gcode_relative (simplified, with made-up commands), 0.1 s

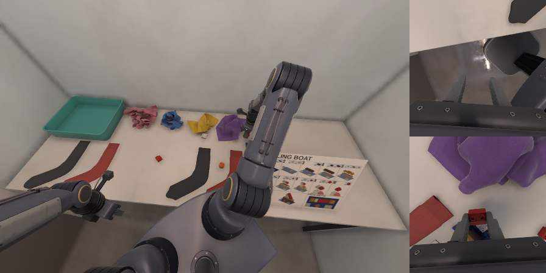R 341 -543 85, 0 0 -100, 35 -94 0, 31. L 293 198 201, 0 0 -100, -80 -60 0, 44. Base. Head -33 55. Camera 33 -40 811, 49 -31 -82, -54 -84 0

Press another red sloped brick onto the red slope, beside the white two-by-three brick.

T1 G91 G1 X-6.1 Y-2.0 Z5.0 A0.0 B0.0 C-8.7 S0.2
